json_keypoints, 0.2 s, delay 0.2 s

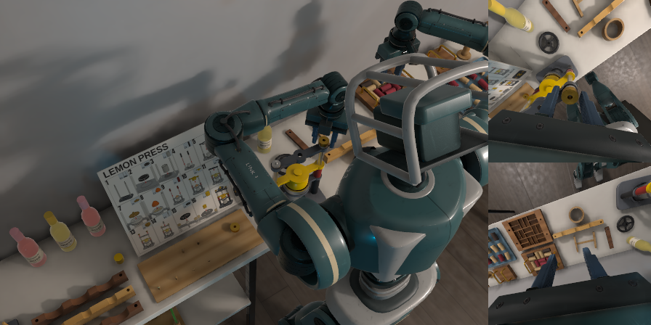R 401 -361 331, 0 0 -100, 9 100 0, 50. L 339 -79 279, 0 0 -100, -78 -62 0, 39. Base. Camera -243 536 1321, 50 -30 -81, -53 -85 -1
{"right": {"points": [400.7, -360.6, 451.4, 397.5, -395.7, 331.5, 403.5, -326.1, 331.3]}, "left": {"points": [339.2, -79.2, 399.2, 316.6, -97.6, 279.2, 362.3, -61.1, 279.2]}, "base": [0.0, 0.0, 0.000]}

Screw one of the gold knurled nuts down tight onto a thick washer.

{"right": {"points": [400.6, -360.7, 451.5, 397.4, -395.8, 331.6, 403.4, -326.2, 331.5]}, "left": {"points": [339.0, -79.8, 400.0, 340.8, -108.9, 280.0, 337.9, -50.5, 280.0]}, "base": [-0.1, 0.1, 0.000]}
